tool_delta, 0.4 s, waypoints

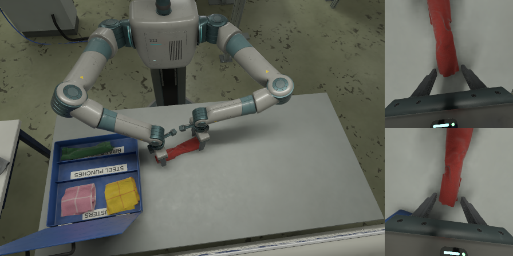R -120 1141 412, 0 100 0, 42 0 -91, 78. L 69 1140 500, 0 100 0, -42 0 91, 79. Base. Camera 2045, 3 89 45, 100 -4 0

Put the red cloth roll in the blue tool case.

R498501513500500501500 L501498513500500501500 B500500500
